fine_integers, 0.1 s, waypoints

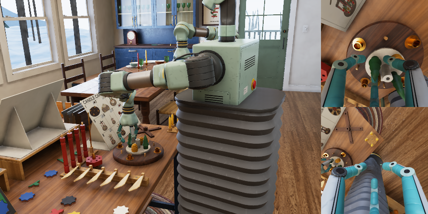R 389 -352 355, 0 0 -100, -90 -43 0, 44, tips 0 -30 146, 26 15 147, -26 15 147. L 510 6 73, 1 1 -100, -10 -99 -1, 48, tips 0 32 146, 28 -16 147, -28 -16 146. Base. Camera -333 1087 672, 49 -82 -30, -86 -51 -3
38874,-35210,35545,-26556,16778,54,4373,0,-2973,14635,2601,1480,14686,-2605,1477,14685,51031,629,7312,-31301,1569,-162,4805,0,3185,14630,2796,-1593,14675,-2775,-1603,14608,0,0,0

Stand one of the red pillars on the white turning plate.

38896,-35244,35521,-26572,16794,16,4395,0,-3030,14634,2688,1510,14711,-2617,1475,14680,50983,667,9298,-31298,1697,-180,4840,0,3127,14623,2813,-1590,14669,-2803,-1609,14611,17,47,0
